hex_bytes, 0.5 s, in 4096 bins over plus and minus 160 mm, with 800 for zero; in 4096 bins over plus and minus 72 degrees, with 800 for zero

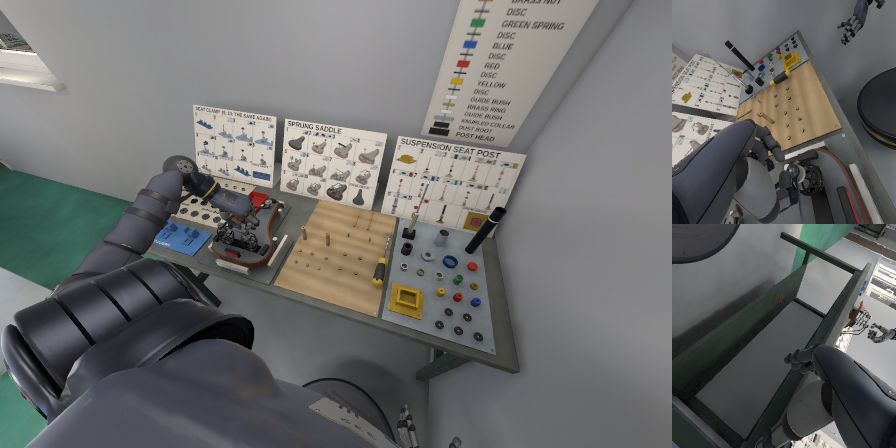R 233 747 -11, 52 30 80, -86 22 47, 96, tips 15 -12 123, 21 106 124, 4 106 125, -13 107 122, -28 104 102. L -274 519 435, 0 100 0, -100 0 7, 4, tips 18 -33 106, 18 -61 107, 6 -43 74, -10 -41 65, -21 -39 59. Head 32 49. Camera 1450, 0 75 66, 100 0 0

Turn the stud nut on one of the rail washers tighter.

8008008008008008000008008008008008008008008008008008008008008008007FD8098417FC7F6700F9D7FD80580F8017F680D8068037F78018038027FF800802800800
